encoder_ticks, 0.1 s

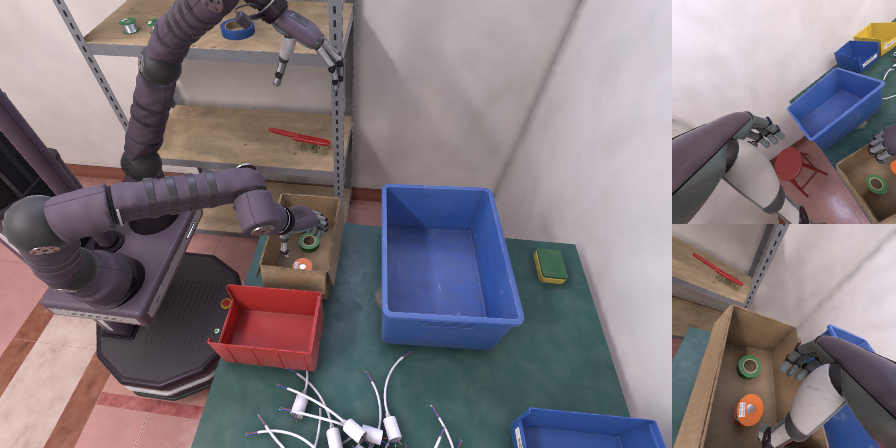R joints -5 24 20 90 -4 46 -39, 612 -47 150, 0 0 -100, 50 87 0, 78, tips 15 -4 139, 21 88 141, 4 89 141, -12 89 136, -27 92 121. L joints -17 25 27 45 -47 89 23, 615 169 467, 0 0 -100, -100 0 0, 114, tips 15 24 137, 21 -109 141, 4 -109 140, -13 -110 136, -28 -111 118. Torso joints 323. Camera 799 -603 933, -10 62 -78, 99 13 -2
1989,2325,2278,3074,1998,2567,1607,78,15,-4,139,21,88,141,4,89,141,-12,89,136,-27,92,121,1860,2333,2353,2556,1510,3064,2308,114,15,24,137,21,-109,141,4,-109,140,-13,-110,136,-28,-111,118,323

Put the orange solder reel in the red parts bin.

1979,2329,2238,3163,1981,2446,1649,78,15,-5,140,21,88,141,4,89,141,-13,89,136,-27,92,121,1860,2333,2353,2556,1510,3064,2308,114,15,24,137,21,-109,141,4,-109,140,-13,-110,136,-28,-111,118,323
